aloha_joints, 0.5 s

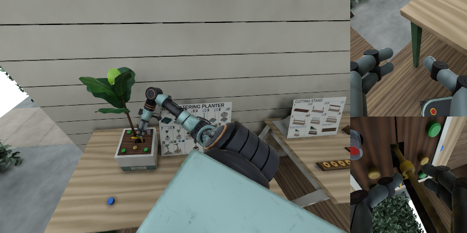R joints 22 38 87 70 -102 -120, 519 -338 1042, 9 53 -84, -62 69 37, 28, tips 0 -17 145, 12 27 149, -12 30 147. L joints -57 10 137 1 -29 88, 308 242 955, 77 -6 -63, -17 -98 -11, 42, tips 0 30 146, 12 -29 147, -12 -29 146. Torso joints 833. Base. Head -56 43. Camera 98 -68 1601, 41 -60 -69, -83 -56 0
[-0.992, 0.181, 2.395, 0.013, -0.507, 1.541, 0.33, 0.000, 0.030, 0.146, 0.012, -0.029, 0.147, -0.012, -0.029, 0.146, 0.378, 0.658, 1.513, 1.226, -1.776, -2.099, 0.22, 0.000, -0.017, 0.145, 0.012, 0.027, 0.149, -0.012, 0.030, 0.147, 0.833, 0.000, 0.000, 0.000, -0.971, 0.758]

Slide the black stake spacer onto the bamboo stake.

[-0.990, 0.184, 2.394, 0.013, -0.509, 1.543, 0.33, 0.000, 0.030, 0.146, 0.012, -0.030, 0.147, -0.012, -0.029, 0.146, 0.155, 0.866, 1.774, 1.438, -1.599, -1.939, 0.25, 0.000, -0.025, 0.145, 0.012, 0.024, 0.147, -0.012, 0.024, 0.147, 0.833, 0.000, 0.000, 0.000, -0.970, 0.758]
